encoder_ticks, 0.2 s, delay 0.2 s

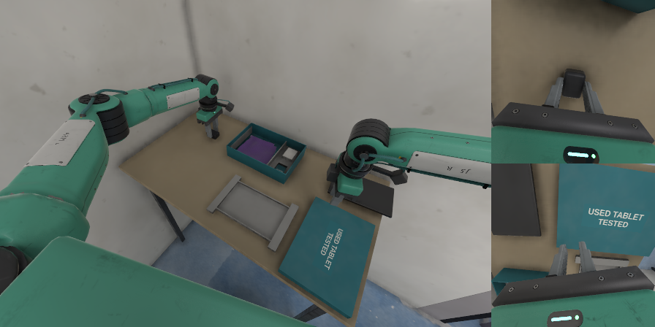R joints 94 36 -102 114 -92 79 -13, 505 -120 912, 0 0 -100, -100 -1 0, 21. L joints 80 34 -94 52 89 -78 -85, 761 368 826, 0 0 -100, -98 22 0, 35. Torso joints 614. Base. Head 17 48. Camera 132 24 1403, 64 20 -74, 29 -96 0
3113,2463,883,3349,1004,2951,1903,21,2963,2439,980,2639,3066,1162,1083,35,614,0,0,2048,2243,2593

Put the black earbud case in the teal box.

3112,2463,882,3350,1002,2950,1904,21,3012,2456,969,2680,3083,1125,1106,25,615,0,0,2048,2243,2593
